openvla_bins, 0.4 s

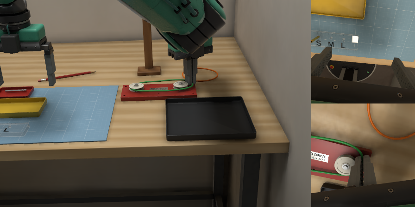R 96 -66 1130, 5 89 44, 90 -23 36, 3. L -289 -53 920, 4 90 44, 100 0 -9, 110. Camera 476, -4 -90 -44

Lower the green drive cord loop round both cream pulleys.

131 131 120 130 179 154 1 128 128 128 128 128 128 255
